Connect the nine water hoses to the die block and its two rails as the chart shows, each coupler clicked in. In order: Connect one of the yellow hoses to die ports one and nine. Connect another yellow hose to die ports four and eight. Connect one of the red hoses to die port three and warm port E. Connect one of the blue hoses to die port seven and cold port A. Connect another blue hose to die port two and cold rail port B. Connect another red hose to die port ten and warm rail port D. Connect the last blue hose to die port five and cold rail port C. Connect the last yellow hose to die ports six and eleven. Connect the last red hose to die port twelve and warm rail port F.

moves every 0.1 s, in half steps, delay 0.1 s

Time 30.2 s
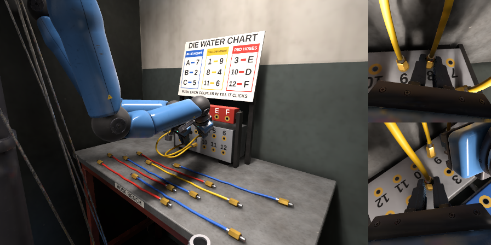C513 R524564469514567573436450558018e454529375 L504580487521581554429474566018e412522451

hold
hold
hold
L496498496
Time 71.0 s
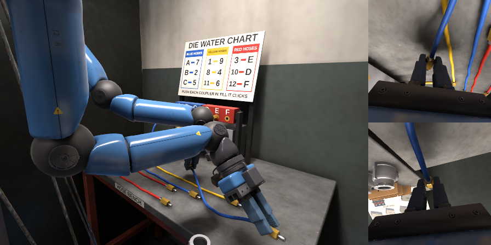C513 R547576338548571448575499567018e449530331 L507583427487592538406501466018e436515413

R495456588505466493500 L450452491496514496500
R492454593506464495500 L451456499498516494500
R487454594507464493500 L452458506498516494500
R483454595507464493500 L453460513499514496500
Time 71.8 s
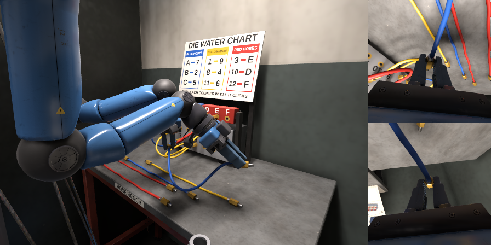C513 R542556379573567487530486594018e447530327 L487564428504594535401508487018e407528416

R466458597507466496500 L467470532502512496500
R464458599507466496500 L467472535502512496500
R460460597506468498500 L468472536501510499500
R458464597506468498500 L470472535501510499500
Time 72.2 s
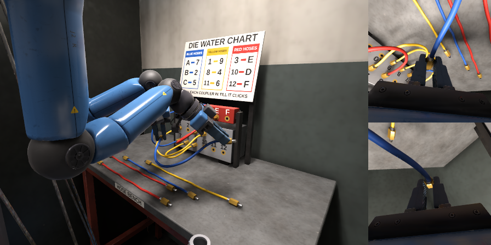C513 R534547401576565510504481598018e450530329 L479557435510593535401512497018e398530418

R456468598506468498500 L471474537503510497500
R453474598504466499500 L471474539503510497500
R449480596504466499500 L472474541501510499500
R448488598504466502500 L473474542503510500500
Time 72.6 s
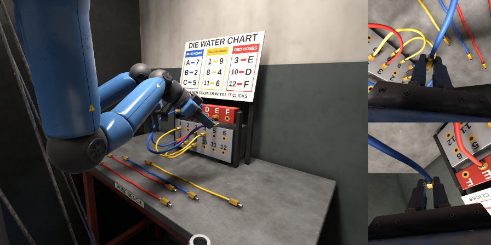C513 R524540422572563530480478595018e454530335 L472551443515593535401514505018e391530418

R449500599503468503500 L473474542504510499500
R449512599503468503500 L475474544504510499500
R449524596503468503500 L476476543504510502500
R451536592501468504500 L476476543504508502500
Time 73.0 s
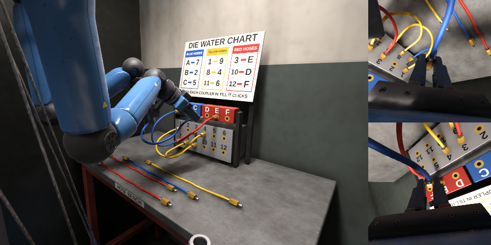C513 R513539444561563548457475587018e456530344 L466546453518592535402514513018e387530418

R455548588497468505500 L480478544504508502500
R460556584497470505500 L483480544504510502500
R464560580497472505500 L485478543503512500500
R470562575497476505500 L488478543503510500500
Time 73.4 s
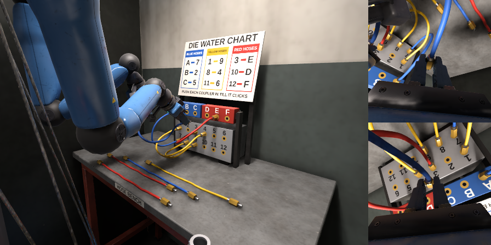C513 R502551467545565561437475573018e458527356 L461540464520591536403513522018e387530418

R481556563497480505500 L492482539504510502500
R492548548496486504500 L494484535504510502500
R503528530497492503500 L497484530504510502500
R512510516 L499486525503508500500
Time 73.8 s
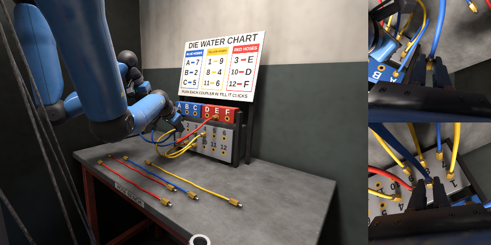C513 R498562480534569564429475565018e460524365 L460536473523590536405511530018e390530420

R510502505 L499492514
hold
hold
hold
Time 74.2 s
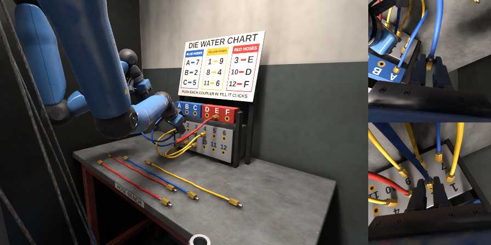C513 R499563481533569564428474565018e461524366 L460535475523590537406511533018e391530421

L500500500500502500500
R504500504
R513502512
R517502517
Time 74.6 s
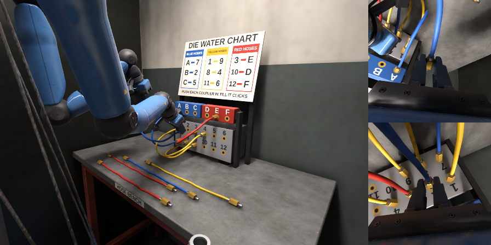C513 R500563482534569564428474565018e461523367 L460535475524590536407511534018e391530421

R515500516
R513498515
R511500512
R509498510500500500500
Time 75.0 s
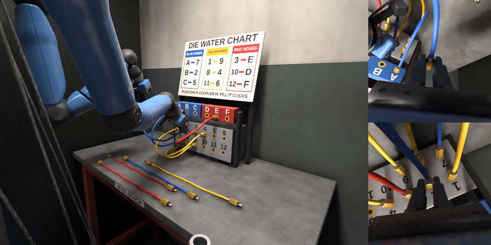C513 R503563485533569564428474565018e462522370 L460535475524590536406511534018e391530421

hold
hold
hold
hold
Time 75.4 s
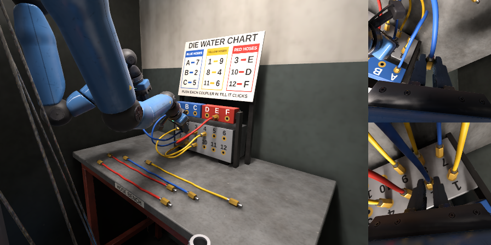C513 R504563486533569564428474565018e463521371 L459535475524590537407511534018e391530421

R511500512
R517500519
R523498523
R527498527
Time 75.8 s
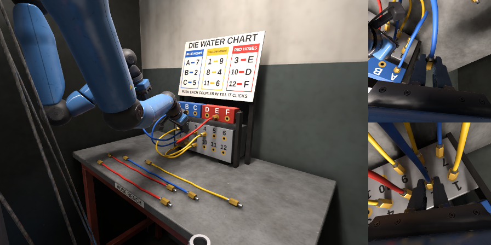C513 R504563486533570564428475565018e464521372 L459535475524590537407511534018e391530421

R521498524
hold
hold
R511498512
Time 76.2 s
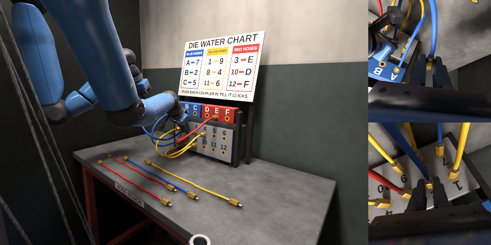C513 R505563487532571563428475565018e465520374 L459535474524590537407511534018e391530421

R501498501
R497498497
R496498496
R496498496
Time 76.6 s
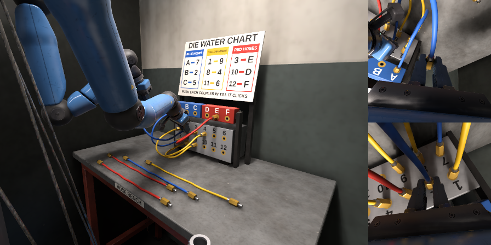C513 R505563487533570564428474565018e464521372 L460535476524590536406511534018e391530421

hold
hold
hold
R496498496500500500512
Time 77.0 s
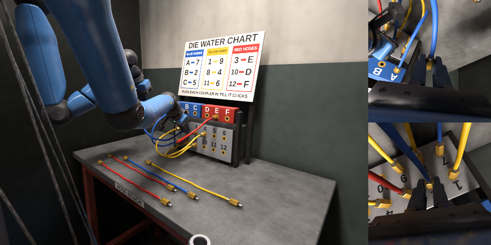C513 R505563487533569564428474565018e463521372 L460535475524590536406511534018e391530421

hold
hold
hold
hold
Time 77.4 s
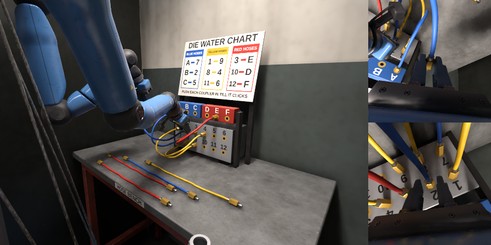C513 R504563486533569564428474565030e463521372 L460535475524590536406511534018e391530421

hold
R499498499 L501498501
R494488487 L512496505501504501500
R487474474 L525492507504508502500
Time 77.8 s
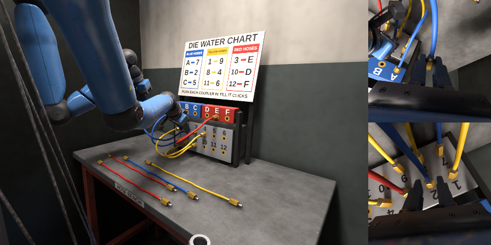C513 R504563486533569564428474565030e463521371 L460535475524590536407511534018e391530421

R483464459 L541488509505512503500
R483460448 L552486510505518503500
R488472444 L565488507505522503500
R492486446 L575492503504524502500
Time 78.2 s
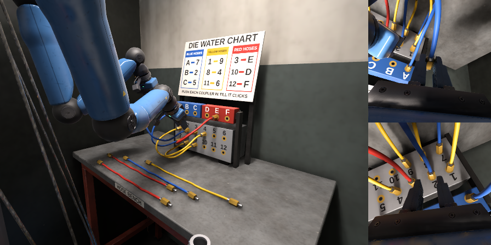C513 R500555476533569564428474565030e461525363 L470533478526589537411507545018e398529425

R496498450 L581502495503524503500
R497504454 L583512491501524504500
R498508462 L571524493500522503500
R497508470 L555532502500518503500
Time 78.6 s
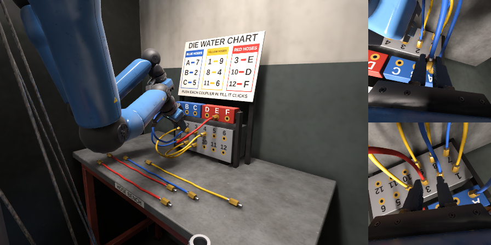C513 R499555465533569564428474565030e458528353 L488534477529589534420503560018e409527429

R497508476500500497500 L537534515501514504500
R497506479 L525530526501510504500
R497504484 L517520525500504503500
R498504491 L513506521
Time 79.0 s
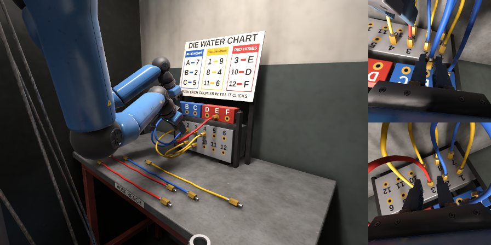C513 R499557460534568564428475565030e456529346 L496542481529590531426501567018e415525432

R499502496 L508502512
hold
hold
hold
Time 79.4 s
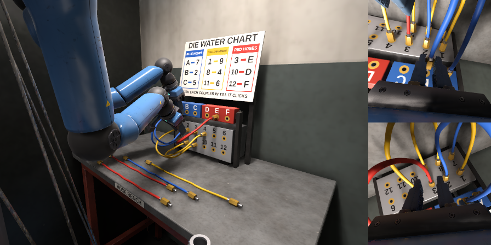C513 R499557459534568564428475565030e456529346 L497542483529591531426501567018e416524433

L499498499
hold
hold
L500498497
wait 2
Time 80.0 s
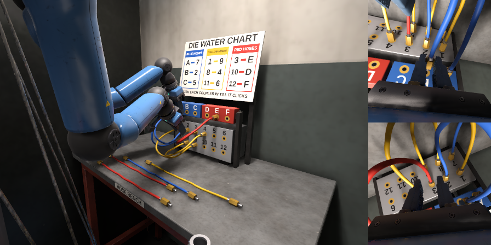C513 R499557459534569564428475565030e456529346 L497542482529590531426501567018e416524433

L500500500
L501500501
L508500509500502500500
L516500515
L519500518
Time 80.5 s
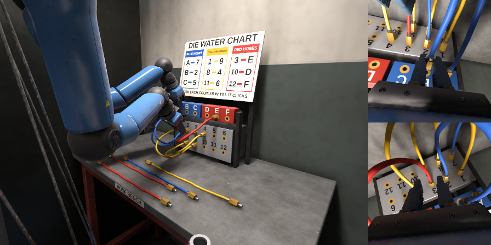C513 R498557459534568564428475565030e456529346 L498542483529591531427500568018e416524433

L515500516
L511498512
L508500509
L507500507
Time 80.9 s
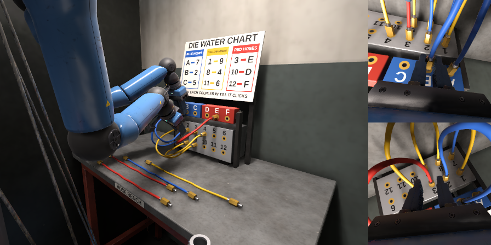C513 R499557459534568564428475565030e456529346 L501542486529591531427500568018e420522435

hold
hold
L511500512
L516500518
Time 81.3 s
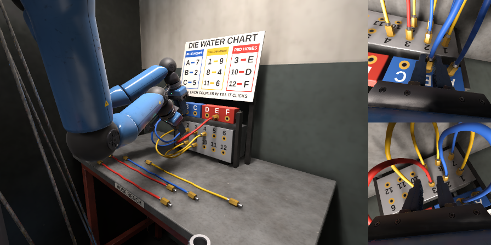C513 R498557459534568564428475565030e456529345 L501542486529591530427501568018e420522436

L517500519
L521500524
hold
L516500518
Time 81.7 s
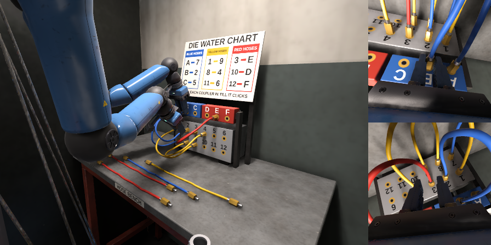C513 R498556458534568565428475565030e456529345 L503542488528592529427500568018e423520437

hold
hold
L508500509
L500500503
L497500497
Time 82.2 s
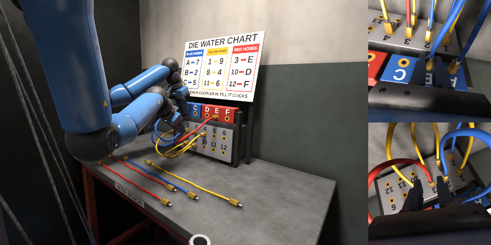C513 R498557459534568564428475565030e456529346 L503542488528591530427500568018e422521437

L496500496
R499498499
hold
hold
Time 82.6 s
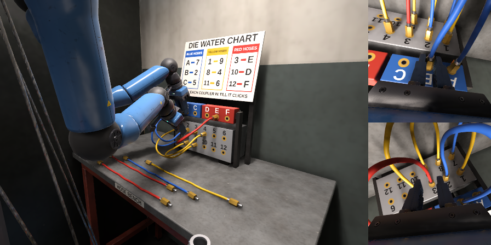C513 R499557459534569564428475565030e456529346 L503542488529590531427501568018e421522436

hold
L496500496500500500512
hold
hold
